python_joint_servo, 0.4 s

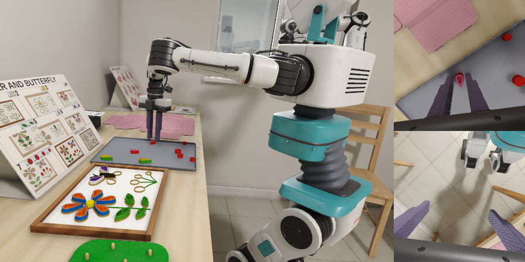R joints -16 138 44 123 -41 80 -125, 312 -203 273, 0 0 -100, 0 100 0, 128. L joints 96 46 -109 79 -83 76 -34, 538 314 35, 0 0 -100, -91 -41 0, 27. Torso joints 320. Base. Camera -318 856 370, 71 -65 -28, -65 -75 9
right.servo_j([-0.276, 2.406, 0.776, 2.155, -0.724, 1.389, -2.186])
right.gripper.move(0.128)
left.servo_j([1.679, 0.797, -1.911, 1.377, -1.443, 1.330, -0.596])
left.gripper.move(0.027)
torso.move(0.320)
base.move(0.000, 0.000, 0.000)

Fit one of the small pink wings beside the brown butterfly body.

left.servo_j([1.664, 0.799, -1.912, 1.374, -1.448, 1.313, -0.591])
